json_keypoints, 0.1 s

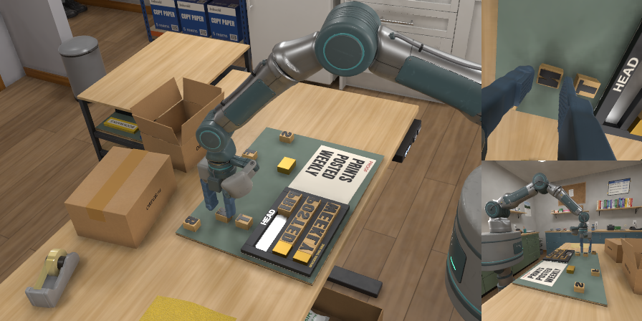R 696 -75 48, 0 0 -100, -95 30 0, 40. Base. Camera 362 856 982, 23 -75 -62, -97 -21 -10
{"arm": {"points": [696.0, -75.8, 168.2, 724.5, -84.5, 48.2, 667.7, -66.4, 48.2]}, "base": [0.0, 0.0, 0.000]}

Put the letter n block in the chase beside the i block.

{"arm": {"points": [696.9, -75.2, 154.6, 725.6, -83.9, 34.7, 668.7, -65.8, 34.6]}, "base": [0.1, -0.1, 0.000]}
